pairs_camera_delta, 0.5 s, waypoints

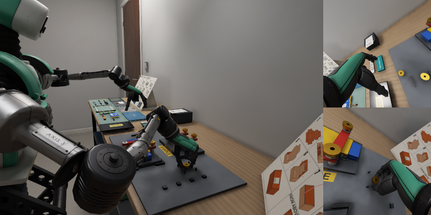R 93 213 723, 1 98 22, 100 -3 7, 11, tips 15 28 124, 16 65 125, 7 44 64, -10 41 57, -21 41 51. L -143 -1 1097, 1 97 23, -83 14 -55, 96, tips 15 13 123, 24 -106 124, 6 -106 125, -10 -40 66, -21 -39 59. Base. Camera 400, 1 -97 -23

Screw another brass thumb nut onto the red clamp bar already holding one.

R: position x=-16 y=-44 z=-8 grip=-11 thumb thumb_x=+1 thumb_y=+11 thumb_z=-3 index index_x=+1 index_y=-11 index_z=-3 middle middle_x=+0 middle_y=+1 middle_z=-1 ring ring_x=-1 ring_y=+2 ring_z=-1 little little_x=+0 little_y=+0 little_z=+0 | L: grip=-21 thumb thumb_x=+0 thumb_y=-15 thumb_z=+1 index index_x=+0 index_y=+16 index_z=+1 middle middle_x=+0 middle_y=+16 middle_z=+0 ring ring_x=+0 ring_y=+0 ring_z=+0 little little_x=+0 little_y=+0 little_z=+0 | base forward=+0 left=+0 turn_left=+0.0
